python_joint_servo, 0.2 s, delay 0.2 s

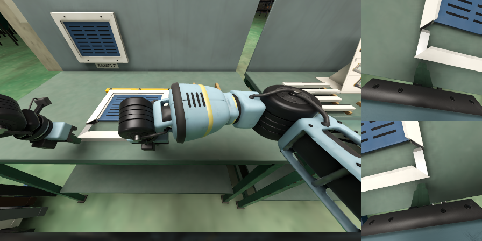R joints 118 -1 -90 99 -112 94 99, 454 90 31, 34 0 -94, -1 -100 0, 0. L joints 119 82 -90 127 -105 76 47, 457 381 38, 33 0 -94, 0 -100 0, 0. Torso joints 358. Base. Head 0 47. Camera 210 0 409, 68 0 -73, 0 -100 0
right.servo_j([2.063, -0.013, -1.570, 1.723, -1.954, 1.633, 1.731])
right.gripper.move(0.000)
left.servo_j([2.080, 1.428, -1.563, 2.214, -1.829, 1.322, 0.815])
left.gripper.move(0.000)
torso.move(0.358)
base.move(0.000, 0.000, 0.000)
head.move(-0.001, 0.820)

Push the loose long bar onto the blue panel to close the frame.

right.servo_j([2.043, -0.012, -1.590, 1.713, -1.976, 1.613, 1.728])
left.servo_j([2.034, 1.423, -1.585, 2.210, -1.886, 1.270, 0.830])
